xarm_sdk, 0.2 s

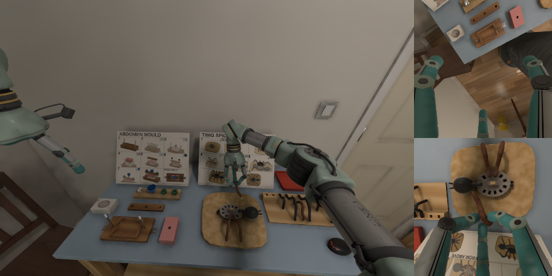R 563 -121 147, -26 -10 -96, 54 81 -23, 14, tips 0 -14 146, 15 9 147, -12 6 146. L 368 400 396, 0 0 -100, 0 -100 0, 142, tips 0 82 147, 71 -41 147, -71 -41 147. Base. Camera 117 3 629, 87 1 -50, 1 -100 0
right.set_servo_cartesian([562.9, -120.7, 146.8, -166.6, -9.1, 144.5])
right.set_gripper_position(85)
right.move_thumb(0.0, -14.2, 145.9)
right.move_index(15.0, 8.5, 146.9)
right.move_middle(-12.2, 6.2, 146.2)
left.set_servo_cartesian([368.0, 400.3, 396.0, -180.0, 0.1, 0.0])
left.set_gripper_position(850)
left.move_thumb(0.0, 82.0, 146.6)
left.move_index(71.1, -41.0, 146.5)
left.move_middle(-71.1, -41.0, 146.5)
base.move(0.0, 0.0, 0.0)

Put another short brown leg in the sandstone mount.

right.set_servo_cartesian([567.2, -90.7, 124.1, -167.2, -9.1, 131.7])
right.set_gripper_position(63)
right.move_thumb(0.0, -13.8, 145.9)
right.move_index(12.1, 6.6, 145.8)
right.move_middle(-10.9, 6.5, 145.8)
left.set_servo_cartesian([367.8, 400.5, 395.8, -179.9, 0.1, 0.0])
